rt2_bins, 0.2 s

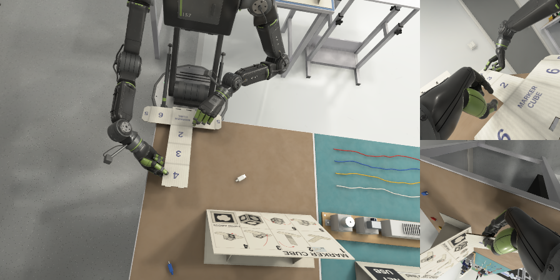R 697 -39 89, 43 90 2, 7 -1 -100, 0, tips 15 36 124, 24 48 125, 7 51 125, -10 42 56, -22 41 51. L 466 51 61, 55 -33 -77, -66 40 -64, 6, tips 16 -31 122, 17 -61 123, 6 -43 72, -10 -40 64, -21 -39 58. Base. Camera 936 32 1101, -36 7 -93, -10 99 12

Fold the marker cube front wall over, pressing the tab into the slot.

0 128 124 128 128 128 125 255 128 128 128 128 128 128 128 128 128 128 128 128 128 128 128 133 138 129 128 128 127 194 127 136 130 127 120 130 128 128 130 128 128 130 128 128 129 128 128 128
